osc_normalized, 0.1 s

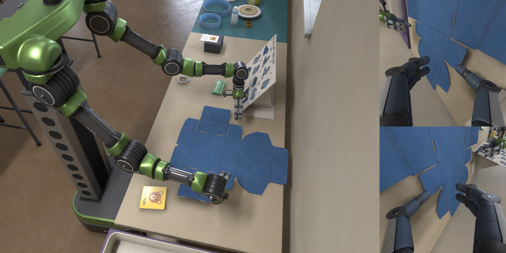R 689 -206 72, 19 79 -59, 14 57 81, 49, tips 0 -33 145, 12 33 146, -12 33 146. L 717 195 75, 9 -80 -59, -6 58 -81, 50, tips 0 34 145, 12 -33 147, -12 -33 147. Base. Camera 672 -911 1243, -12 64 -75, 99 17 -1

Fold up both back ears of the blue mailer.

[0.000, 0.012, -0.057, -0.043, 0.008, 0.000, 0.22, 0.000, 0.000, 0.000, 0.000, 0.000, 0.000, 0.000, 0.000, 0.000, 0.002, -0.008, -0.062, 0.050, 0.003, 0.000, 0.21, 0.000, 0.000, 0.000, 0.000, 0.000, 0.000, 0.000, 0.000, 0.000, 0.000, 0.000, 0.000]
